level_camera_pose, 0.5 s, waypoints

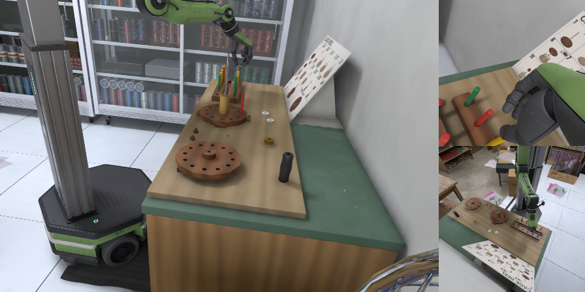R 110 292 1307, -1 100 0, 92 1 40, 16, tips 15 31 124, 24 62 126, 6 63 126, -10 40 66. Base. Camera 1169, 3 48 88, 100 -7 0
R527573577499600500592501540016t500500500i500500500m500500500r500500500 B500500500

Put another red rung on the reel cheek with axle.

R528576582499600500590501544017m500501500r500500499
